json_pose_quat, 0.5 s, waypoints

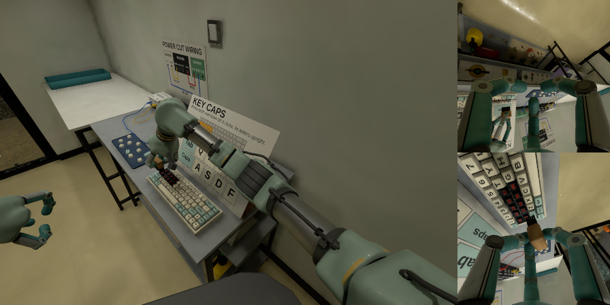R 672 68 111, 37 31 -87, 21 89 41, 14, tips 0 -13 144, 21 12 146, -7 -5 141. L 482 329 135, 55 -4 -84, 7 100 -1, 25, tips 0 21 133, 18 -10 133, -17 -10 133. Base. Camera 109 -22 535, 77 -23 -60, -28 -96 0
{"right": {"position": [0.672, 0.068, 0.111], "rotation": [0.166, 0.145, 0.957, 0.190], "gripper": 0.014, "thumb": [0.000, -0.013, 0.144], "index": [0.021, 0.012, 0.146], "middle": [-0.007, -0.005, 0.141]}, "left": {"position": [0.482, 0.329, 0.135], "rotation": [0.285, 0.032, 0.958, -0.014], "gripper": 0.025, "thumb": [0.000, 0.021, 0.133], "index": [0.018, -0.010, 0.133], "middle": [-0.017, -0.010, 0.133]}, "base": [0.000, 0.000, 0.000]}

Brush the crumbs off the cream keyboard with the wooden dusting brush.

{"right": {"position": [0.700, 0.064, 0.062], "rotation": [0.150, 0.183, 0.955, 0.178], "gripper": 0.000, "thumb": [0.000, 0.000, 0.137], "index": [-0.007, -0.011, 0.125], "middle": [0.015, -0.006, 0.126]}, "left": {"thumb": [0.000, 0.020, 0.133], "index": [0.018, -0.011, 0.133], "middle": [-0.018, -0.011, 0.133]}}
